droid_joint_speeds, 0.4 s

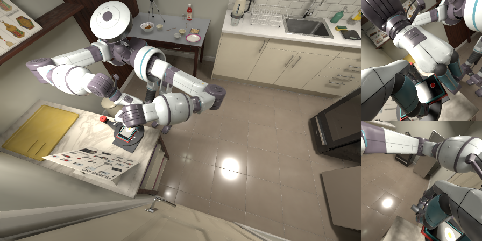R joints 133 -1 -81 102 108 -60 -2, 402 366 1176, -1 -2 -100, -29 96 -1, 11, tips 23 42 153, 34 75 155, 10 72 154. L joints -8 92 58 117 131 -82 -47, 491 381 1178, 0 -4 -100, -16 99 -4, 68, tips 18 -16 153, 29 -104 154, 6 -104 155. Torso joints 422. Base. Camera 609 817 1826, -40 -30 -87, -56 83 -3

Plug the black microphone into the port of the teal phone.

[0.01, 0.00, 0.00, 0.06, -0.02, 0.02, 0.07, 1.00, 0.000, 0.000, 0.000, 0.000, 0.000, 0.000, 0.000, 0.000, 0.000, -0.01, 0.02, -0.01, -0.03, 0.01, 0.01, -0.02, 0.56, 0.000, 0.000, 0.000, 0.000, 0.000, 0.000, 0.000, 0.000, 0.000, 0.000, 0.000, 0.000, 0.000]
